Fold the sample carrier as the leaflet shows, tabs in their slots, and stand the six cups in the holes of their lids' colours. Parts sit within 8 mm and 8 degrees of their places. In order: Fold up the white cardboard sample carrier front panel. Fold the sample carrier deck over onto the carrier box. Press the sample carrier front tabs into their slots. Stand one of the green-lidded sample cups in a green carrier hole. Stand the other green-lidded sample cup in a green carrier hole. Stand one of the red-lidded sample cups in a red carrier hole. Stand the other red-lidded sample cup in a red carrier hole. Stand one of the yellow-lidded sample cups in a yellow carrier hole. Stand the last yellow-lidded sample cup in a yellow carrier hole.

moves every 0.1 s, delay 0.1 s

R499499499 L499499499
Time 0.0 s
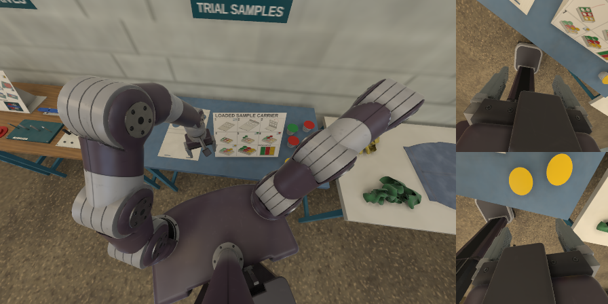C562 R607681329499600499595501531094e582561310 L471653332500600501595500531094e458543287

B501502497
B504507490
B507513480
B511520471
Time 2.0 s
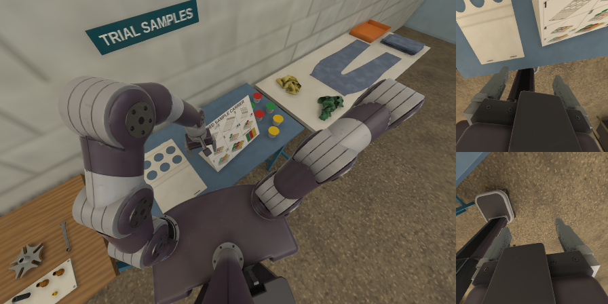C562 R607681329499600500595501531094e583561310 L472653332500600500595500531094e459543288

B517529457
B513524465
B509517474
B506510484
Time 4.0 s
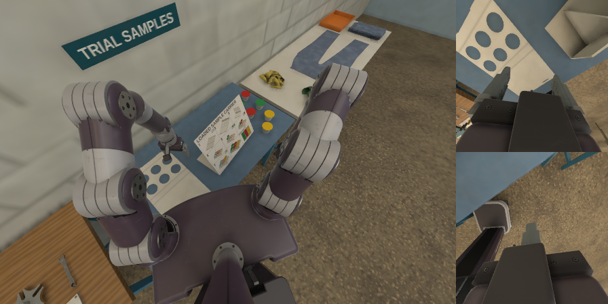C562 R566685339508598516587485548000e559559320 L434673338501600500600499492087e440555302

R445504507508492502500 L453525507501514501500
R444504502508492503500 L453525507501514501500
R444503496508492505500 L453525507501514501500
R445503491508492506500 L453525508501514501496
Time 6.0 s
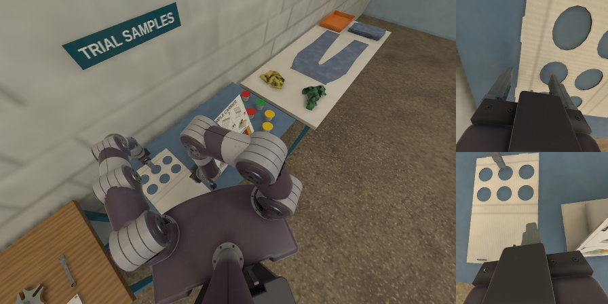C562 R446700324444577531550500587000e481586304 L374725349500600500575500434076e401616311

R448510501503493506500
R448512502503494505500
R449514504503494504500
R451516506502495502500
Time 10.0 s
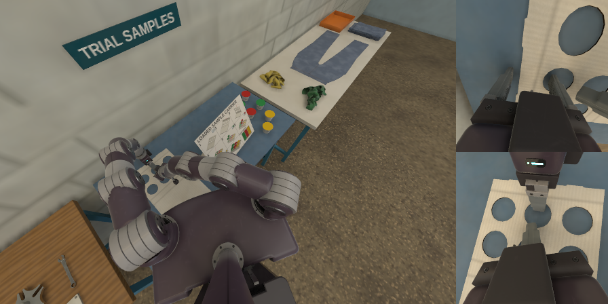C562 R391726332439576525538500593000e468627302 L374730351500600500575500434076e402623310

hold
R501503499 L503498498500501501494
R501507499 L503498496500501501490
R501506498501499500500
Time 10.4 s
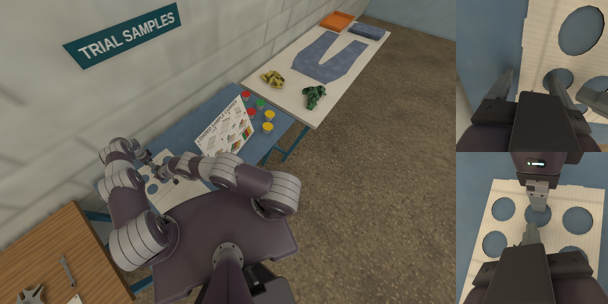C562 R391726332439576525538500593000e468628302 L374730350500600500575500434074e402623311

R501503499 L501499499
R501502499500500500500
R502502499 L502500499
R502503499 L504500497
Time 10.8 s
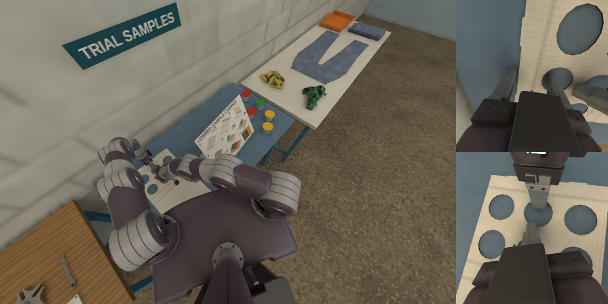C562 R391729332439576525537499593000e468631302 L374730350499600500575500434066e402622311

R502504499 L505500496
R502505499 L504500496
R502506499 L503500497
L503501497
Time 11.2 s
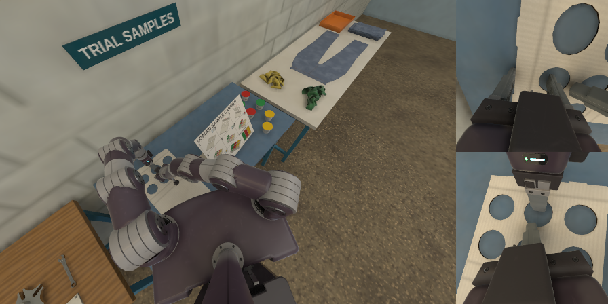C562 R391729333439575525537500593000e467632302 L374730350499600500575501434066e401621311

hold
hold
R502508499 L507501493
R502509499 L511502490
L512503489
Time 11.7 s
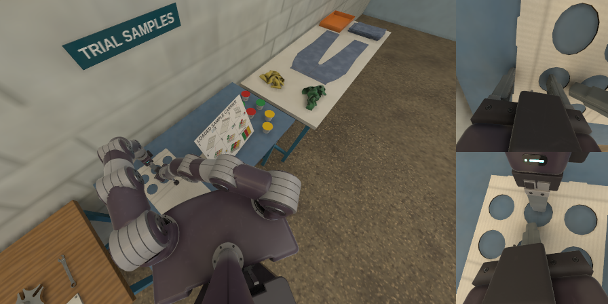C562 R391729333439575525537500593000e467632302 L375730349498600501575502434068e402620311

L513504488
L513502487
L512498488
L512496489496500497507
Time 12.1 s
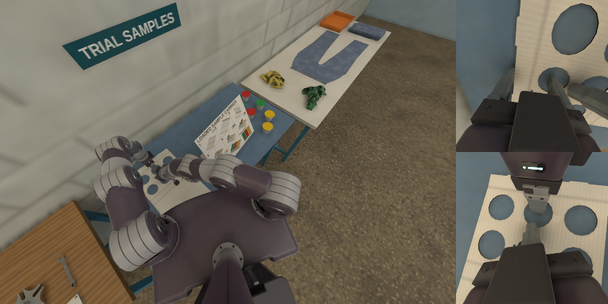C562 R391729332439575524537500593000e467631302 L376730349496600503575505434069e402617311

L511494489
L511494489497500497500
L510495490
L505498495
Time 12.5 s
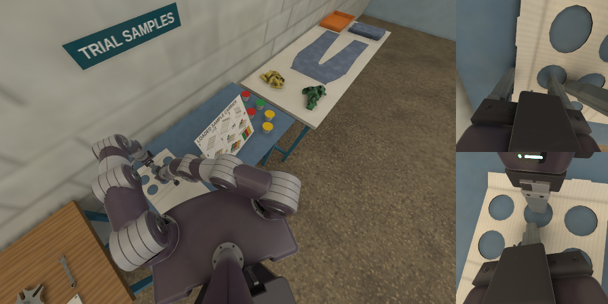C562 R391729332439576524537500593000e467631302 L376727348497600503575504434069e402614311

L499502500
L495505504
L491506509
L495508504
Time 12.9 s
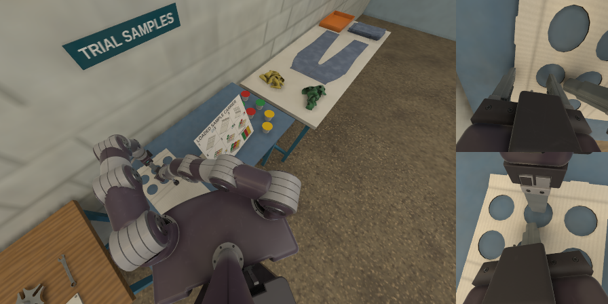C562 R390729333439575525537500593000e467632303 L374727350499600500575501434066e401619312

L500506500
L505503496
L508501493
L510500491
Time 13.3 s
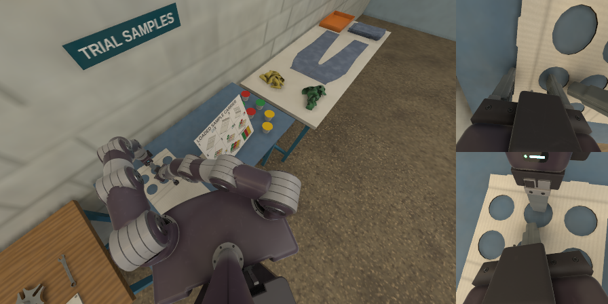C562 R390729333439575525537500593000e467632303 L375730349499600501575502434067e401619311

L511500490
L511499490
L511497490
L511496490
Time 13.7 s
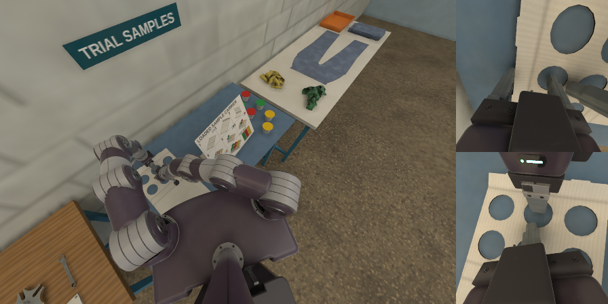C562 R391729332439575525537500593000e468632302 L376728349497600503575504434069e402616311

L511495489
L513494488
L513494488497500497484
L513496488
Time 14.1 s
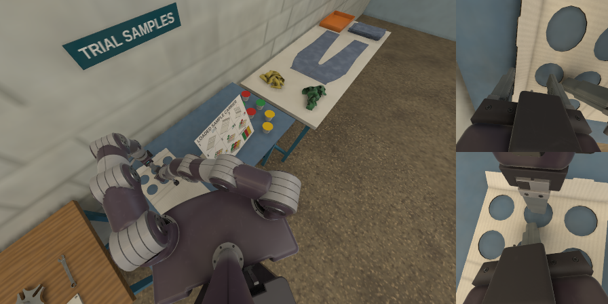C562 R391729332439575525537500593000e468632302 L377725347497600503575504434068e402611311

L512498490497500498472
L512504489
L510506491498500498493
L510510490
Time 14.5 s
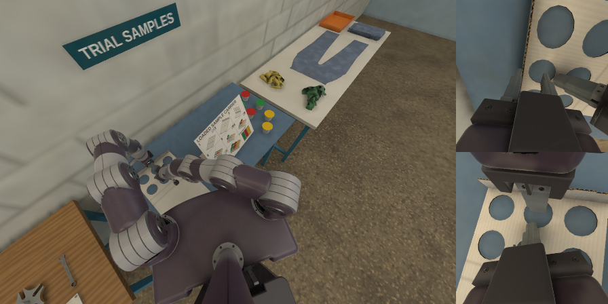C562 R390729333439575525537500593000e467632303 L379723345497600502575503433035e402608312

L510512491
L508514492498500498500
L506514494
hold
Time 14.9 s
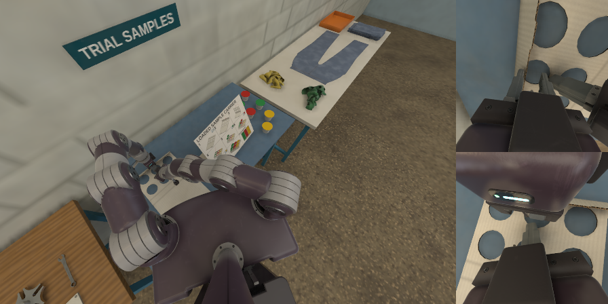C562 R390729333438575525537500593000e467633303 L382726343498600501575502433034e402610313

L501505499
L497497502
L493491506499500499496
L488490511
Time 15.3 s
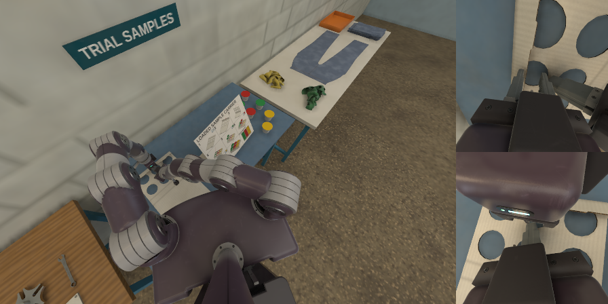C562 R390729333438575525537500593000e467632303 L382726343499600501575501433034e402610312

L486493513499500500496
L485499513500500500500
L487506511
L493511507
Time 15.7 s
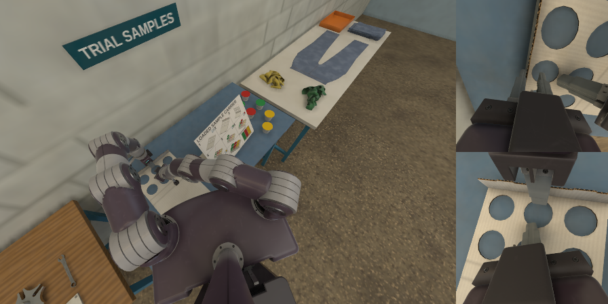C562 R390729333439575525537500593000e467632303 L376724348500600500575500433026e401614312

L498512503
L500507501
L500503500500500500497
hold
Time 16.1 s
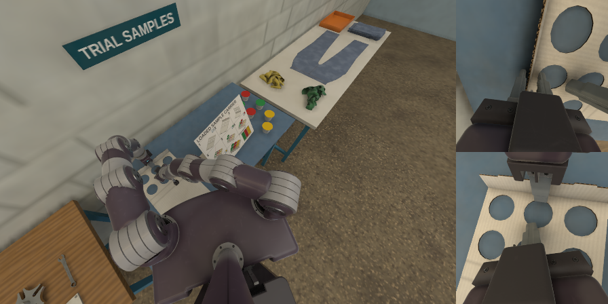C562 R390729333439575525537500593000e467632303 L375728349500600500575500433026e401619312

hold
L500500500500500500477
hold
hold
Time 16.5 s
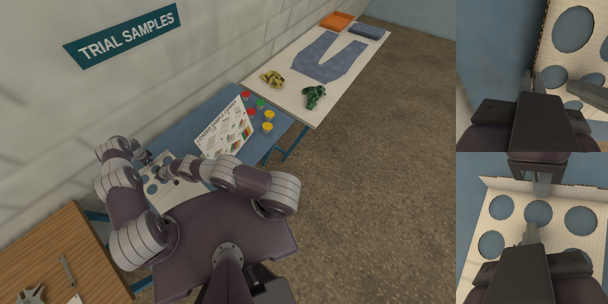C562 R390729333439575525537500593000e467632303 L375728349500600500575500433002e401619312

hold
hold
R505495498
R511482494
R519472490
